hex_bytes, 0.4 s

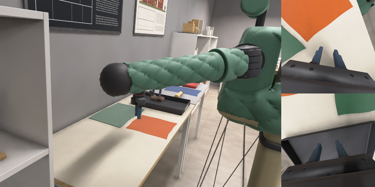R 174 492 1710, 0 100 1, -92 0 38, 45. L 24 481 1190, 2 100 2, 30 1 -95, 36. Base. Camera 618, 2 28 96, 100 -8 0

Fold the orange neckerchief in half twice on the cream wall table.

C275F18A67FC7FB81E9849807488F58047DA39BAD5800800800
